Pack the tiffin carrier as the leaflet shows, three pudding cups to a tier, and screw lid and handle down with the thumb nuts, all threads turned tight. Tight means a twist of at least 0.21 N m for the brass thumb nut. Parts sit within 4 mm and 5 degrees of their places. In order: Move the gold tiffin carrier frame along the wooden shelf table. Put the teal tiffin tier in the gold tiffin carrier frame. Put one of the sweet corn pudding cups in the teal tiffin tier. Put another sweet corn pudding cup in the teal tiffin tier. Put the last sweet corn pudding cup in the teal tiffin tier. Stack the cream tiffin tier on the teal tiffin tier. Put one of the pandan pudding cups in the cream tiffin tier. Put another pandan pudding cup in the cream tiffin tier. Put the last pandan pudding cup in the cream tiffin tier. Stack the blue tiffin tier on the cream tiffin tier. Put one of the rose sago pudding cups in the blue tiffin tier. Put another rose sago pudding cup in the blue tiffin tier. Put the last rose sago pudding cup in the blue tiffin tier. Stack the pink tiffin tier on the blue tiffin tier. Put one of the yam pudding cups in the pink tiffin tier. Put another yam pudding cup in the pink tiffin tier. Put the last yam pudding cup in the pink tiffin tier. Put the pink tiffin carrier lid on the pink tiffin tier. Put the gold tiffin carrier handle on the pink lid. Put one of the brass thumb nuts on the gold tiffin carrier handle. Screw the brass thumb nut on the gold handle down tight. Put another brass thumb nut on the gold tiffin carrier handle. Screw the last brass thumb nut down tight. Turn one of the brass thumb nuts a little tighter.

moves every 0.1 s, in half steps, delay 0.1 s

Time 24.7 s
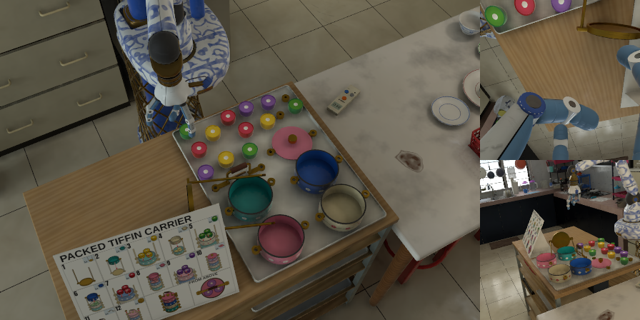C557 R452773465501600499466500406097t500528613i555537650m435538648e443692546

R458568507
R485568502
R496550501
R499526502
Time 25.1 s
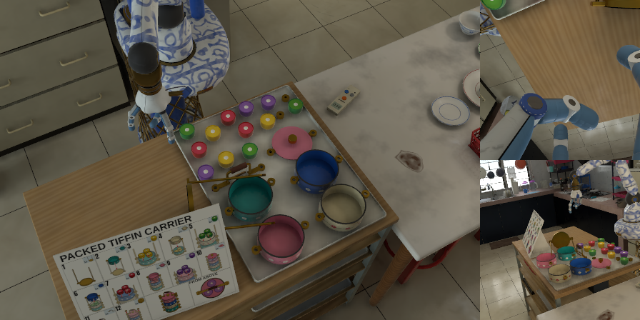C557 R444786467500600500463500407097t500528614i555537650m435538648e442693543

hold
hold
hold
Rt500499501
Rt500489514i502501500m499500500
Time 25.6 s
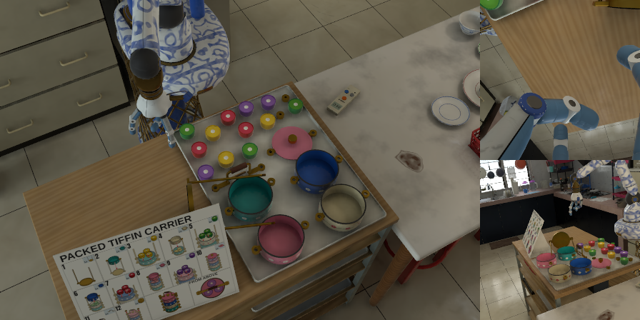C557 R444788467500600500463500407097t500528614i555537650m435538648e442693543

Rt500462532i508502499m497501500
Rt500419536i513503498m495502499
Rt500408520i514503497m495502499
Rt500429502
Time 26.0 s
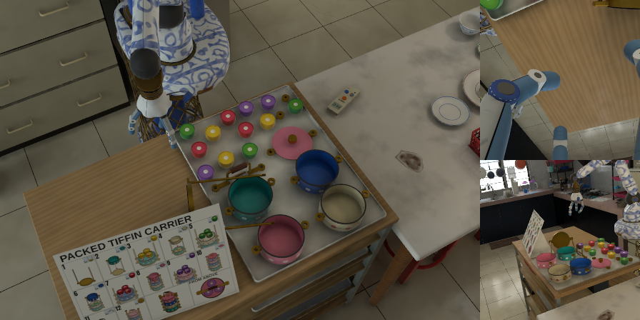C557 R444788467500600500463500407118t500456653i566539648m431540647e442693543

Rt500462493
Ri502501499
hold
Rt500504500i499500499m502499499
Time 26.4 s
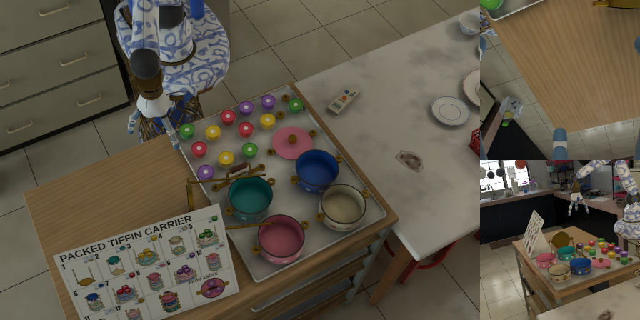C557 R444788467500600500463500407142t500418647i571541647m429541647e442693543

Rt500513503i490494503m510494503
Rt500518505i484491505m516490505
Rt500517504i484491504m516490504
Rt500512502i485492503m515491503
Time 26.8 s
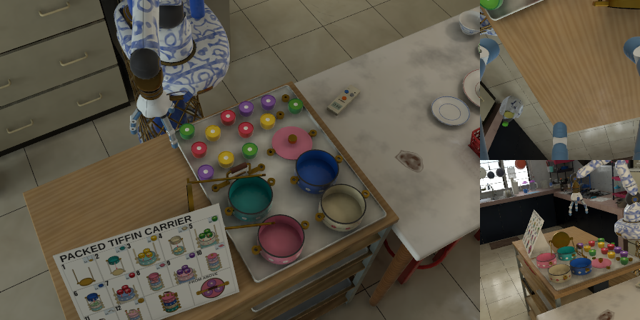C557 R444788467500600500463500407115t500435651i558533650m443533650e442693543

Rt500508501i489494501m511494501
Rt500506500i491495500m509495500
Rt500506499i494496499m506497499
Rt500506499i494497499m505497499
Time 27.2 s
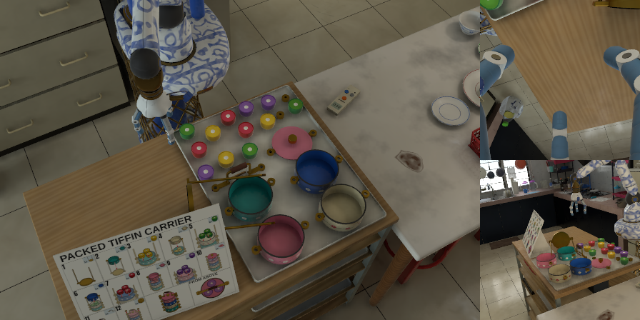C557 R444788467500600500463500407090t500445651i546526651m455526651e442693543

Rt500508498i495497498m505497498
Rt500509497i495497498m505497498
Rt500509497i495497498m505497498
Rt500508497i495497498m505497498
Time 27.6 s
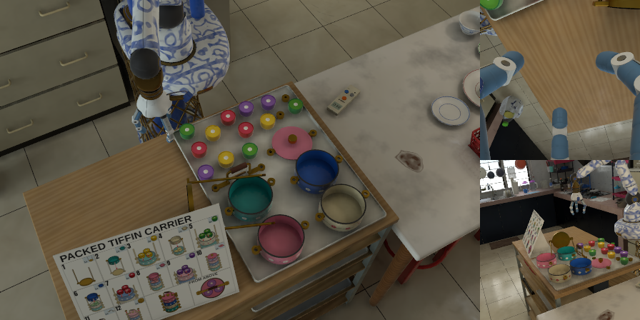C557 R444788467500600500463500407073t500456648i539523649m461522649e442693543

Ri495497498m505498498 B500499500
B500493500
B501483500
B501471500
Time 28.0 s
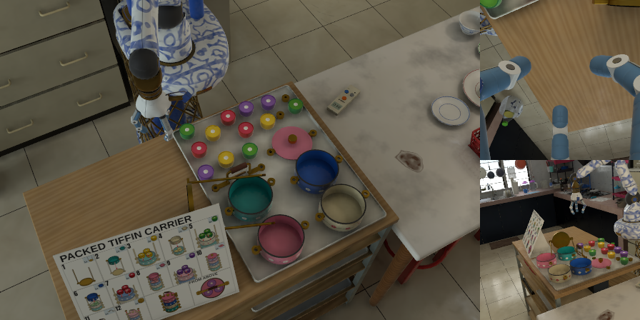C557 R441788465500600500463500407063t500461646i534520647m466520647e439693541

B500462500
B500457499
B501455499
R501500498 B501456500
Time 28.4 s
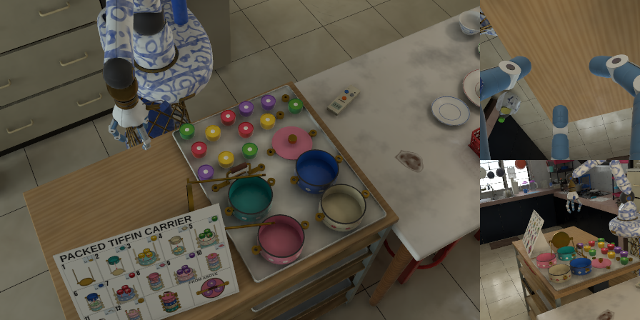C557 R425788457500600500463500407063t500461646i534520647m466520647e423693532

B501462500
B500471499
B500483499
hold
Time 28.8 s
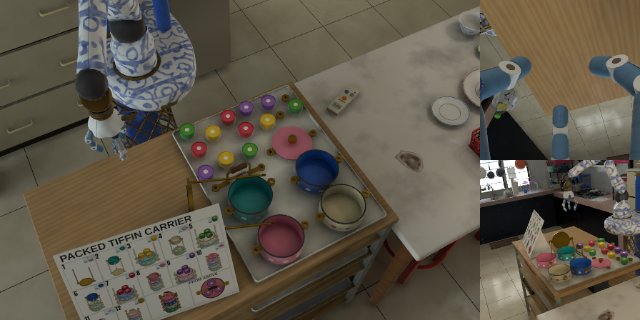C557 R413788450500600500463500407063t500461646i534520647m466520647e412693526

hold
hold
hold
hold
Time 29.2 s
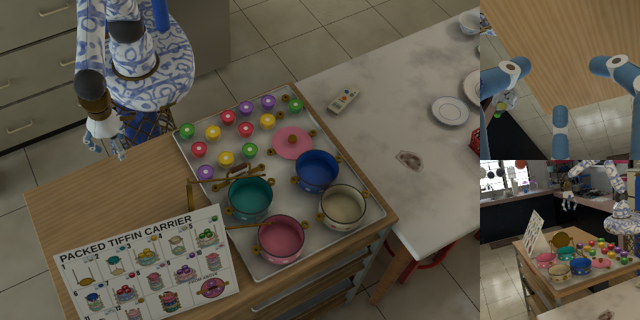C557 R413788450500600500463500407063t500461646i534520647m466520647e412693526

hold
R520508495496514501500
R545516490491528502500
R569524485488544505500
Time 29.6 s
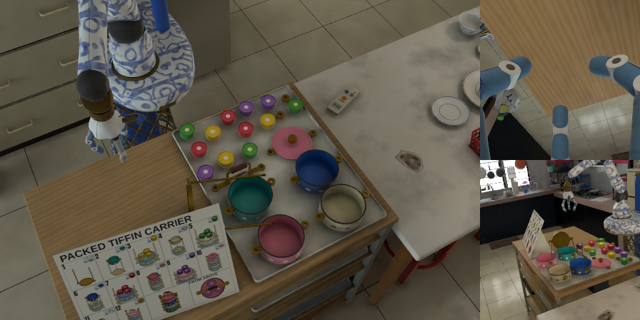C557 R418790449499600497453497412063t500461646i534520647m466520647e414693526

R585530481484556504500
R594534477482560505500
R596534478482560505500
R596534478482562505500
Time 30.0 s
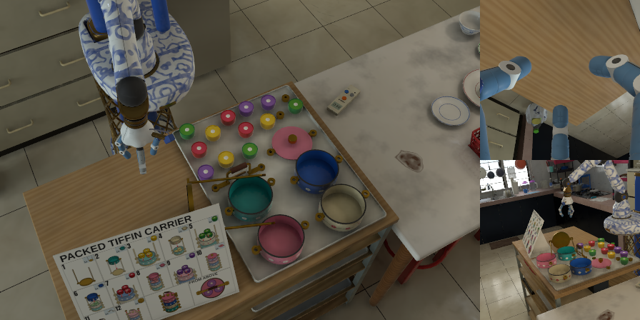C557 R435796445492599488424487436063t500461646i534520647m466520647e420695523

R594536477480562503500
R592538477482558503500
R584538474484550504500
R563540470489534503500
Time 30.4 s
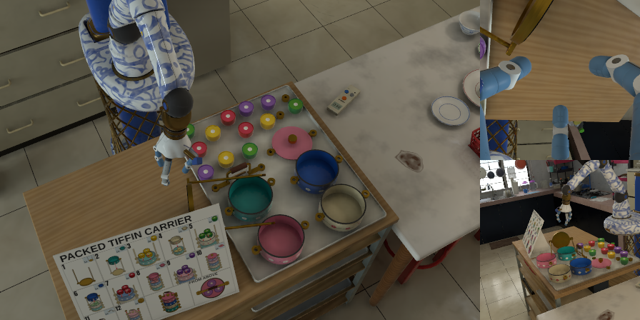C557 R455804440482597482405478478063t500461646i534520647m466520647e435701517

R538542469493516502500
R521540471
R514532475
R506518485499500498500
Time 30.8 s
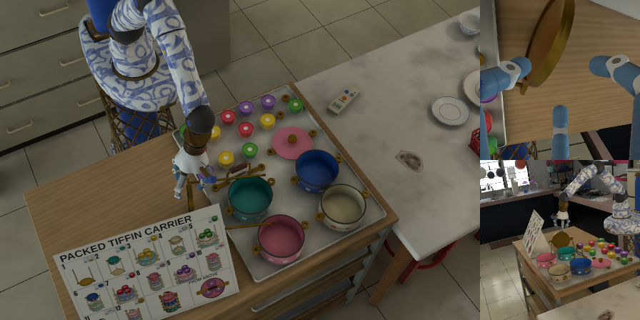C557 R463814433478596480404476490063t500461646i534520647m466520647e446712508

hold
hold
hold
R501514498t500502500i497498500m503498500
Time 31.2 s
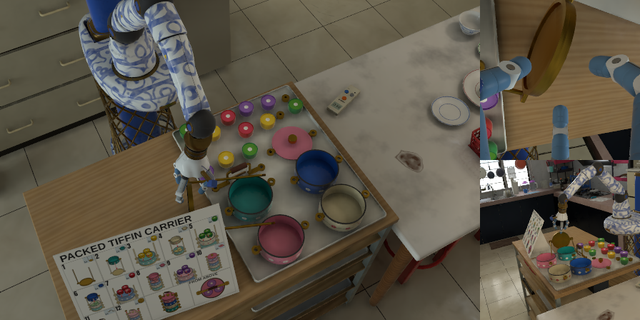C557 R463815432479596480403477490063t500461646i534520647m466520647e446712508

R501528496t500508500i492496500m507495500
R499534496t500512500i489494500m511493500
R499530496t500512500i489494500m511494500
R501518498t500512500i489493500m511494500
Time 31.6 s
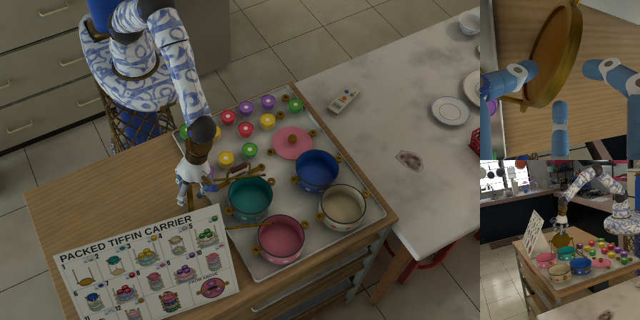C557 R463821431479596480403477490041t500472647i525515647m475514647e448715505

Rt500512500i489493500m511494500
R500500500t500512500i489493500m511493500
Rt500505500i497498499m503498499
Rt500507497i489494495m511493495
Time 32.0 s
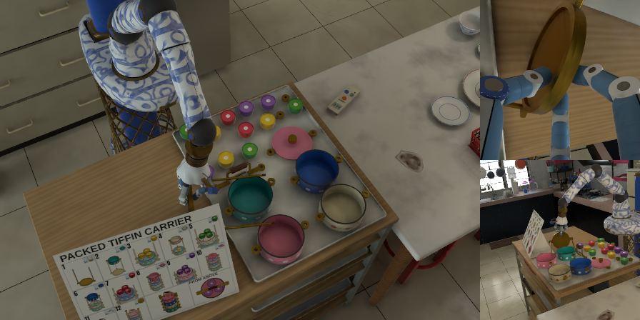C557 R463822431479596480403477490017t500484647i515509648m485509648e448716505

Rt500515492i479488487m521488487
Rt500523486i470482477m530482477
R498498499t500523486i473482478m527482478
R496500501501500496500t500523486m523483480
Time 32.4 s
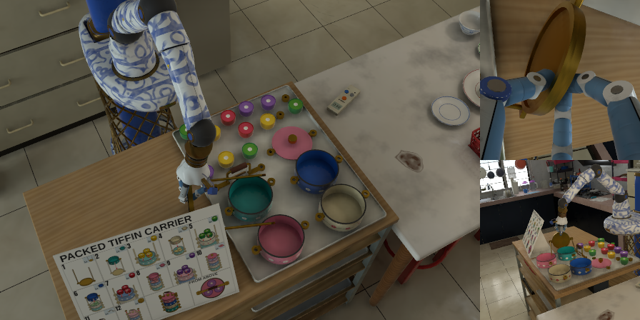C557 R463822431479596480403477490005t500487645i506507644m494507644e448716505

R490500499500500492500i477483480
R484498497501500488500
R476500497503500484500
R472500496503502482500
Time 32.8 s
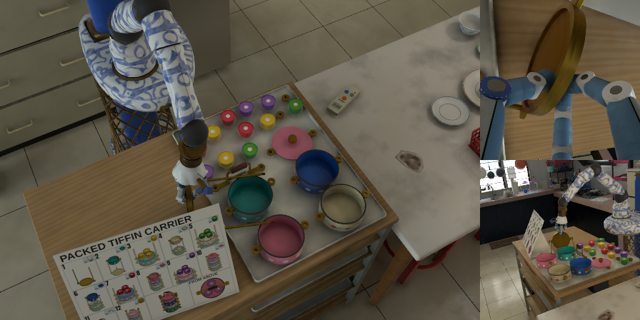C557 R461823431488597481402486489005t500486645i506507644m495507644e443713504

R466502496504502478500
R464504496505500476500
R460506495503500474500
R460510495504500472500
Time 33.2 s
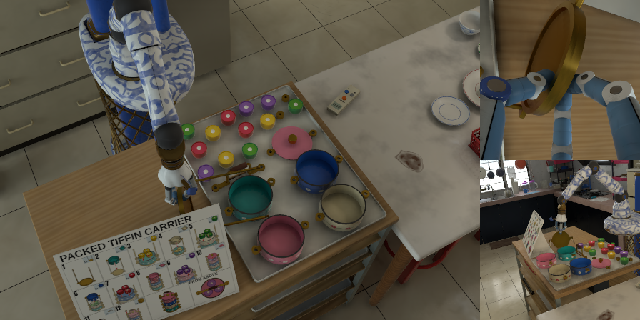C557 R455823430506598484401504490005t500486645i506507644m495507644e430710501

R458514494508500473500
R459516492510500472500
R456518494510498472500
R452520492510496472500
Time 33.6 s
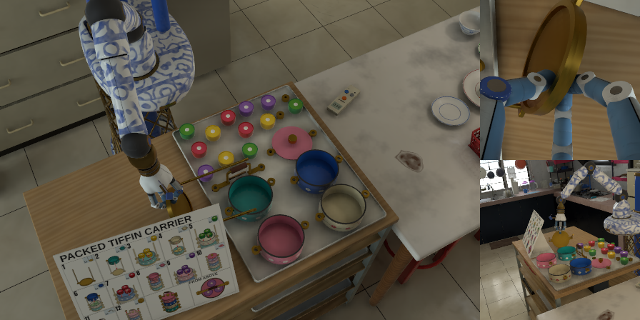C557 R446827429526596490404526490005t500487645i506508644m494508644e413713495

R448522491511496470500e407538469
R445522490511496470500e406546471
R443522490510494472500e414552475
R444522492510494472500
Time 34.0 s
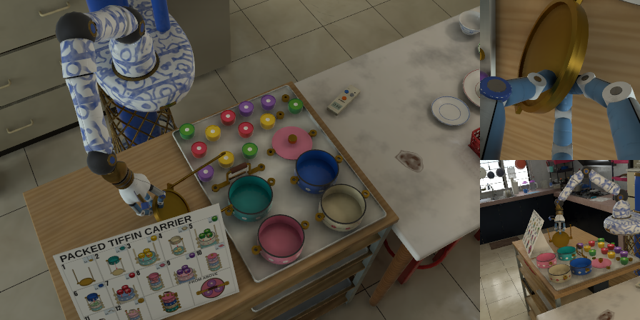C557 R436832427547588499412547490006t500487645i505509644m494508644e394723489

R448524493508494473500
R450526492508494473500
R456526494507494475500
R462524495505496476500
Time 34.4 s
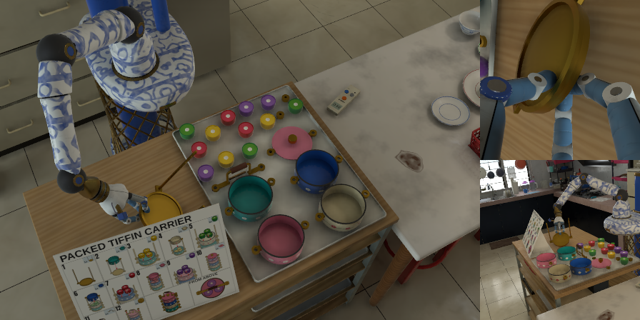C557 R427838426564577506424564490006t500488645i505509644m494508645e380737485

R468522497504496480500
R472520496503498482500
R478516496503498484500
R482512499501498488500t500521488i478480479m524482478
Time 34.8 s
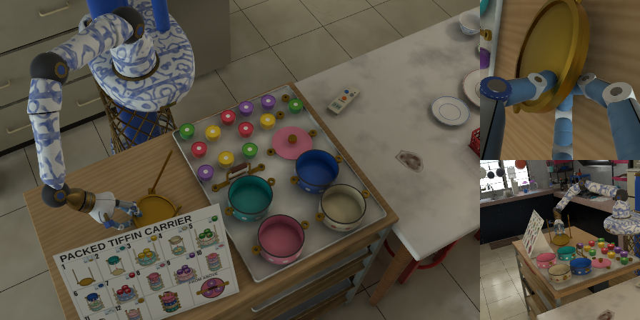C557 R422843425575566510435575491006t500488644i505509644m494509645e373750483

R488506499502500492500
R490502499501500496500
hold
hold
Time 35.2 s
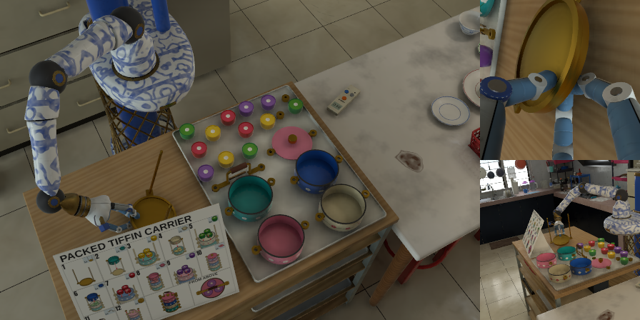C557 R421845425578562511438578491006t500488644i505509644m494509645e372754482

hold
R494500498500500500500
R492504500501500498500
R492506500501500496500
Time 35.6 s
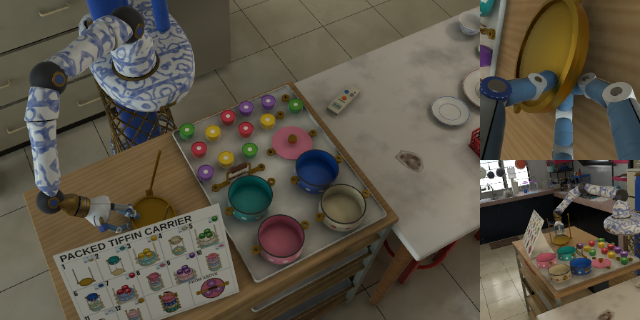C557 R421845425578561511440579492006t500488644i505509645m494509645e371756482

R492506500500500494500
R492508500500500494500
R492508500501500496500
R494508498501500496500
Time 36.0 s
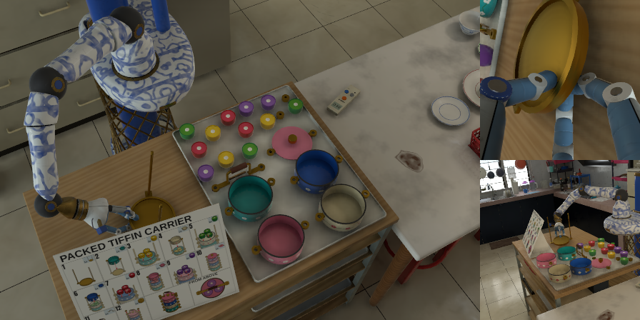C557 R420848425582557511444582492006t500488644i505509645m494509645e370761482

R494506498
hold
hold
hold
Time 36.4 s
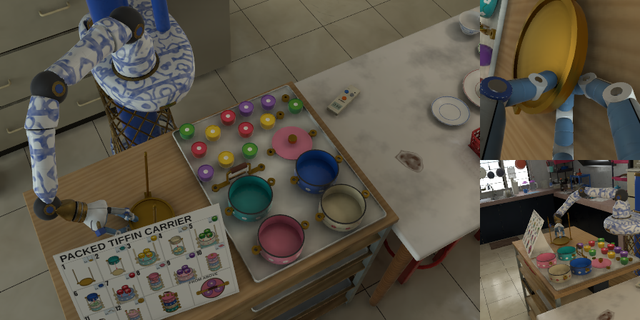C557 R419849424583555511445583493007t500488644i505510645m494510645e370763482

R498496501499498502500t500516490i481484482m520484482
Rt500498498i499495495m501495495
Rt500481502i522509501m478509501
Rt500475503i528512502m473512502
Rt500470503i533514502m468514502
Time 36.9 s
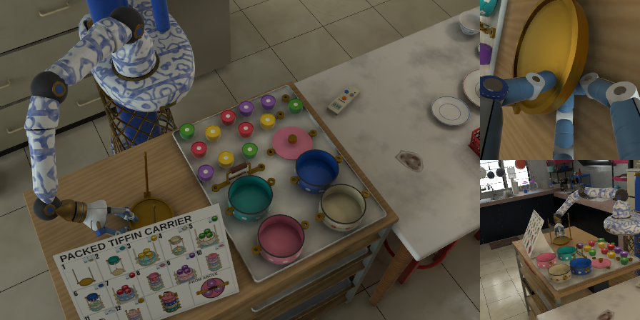C557 R419849425582555512445583492022t500479645i512513644m488513644e370763482

R500500500500500500500t500483501i531512501m470512501
Ri528510500m472510500
Rt500499500i524509500m477510500
Ri519508500m484510500
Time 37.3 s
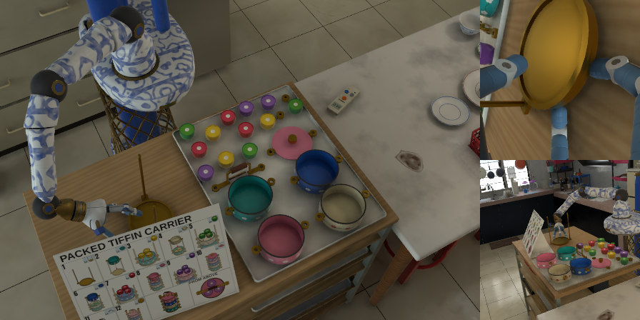C557 R419848425582555511445583492071t500457647i538520645m460519645e370762482

Ri512508500m489509500
Ri511508501m492507501
Ri510508502m494507502
Ri509508502m497507502
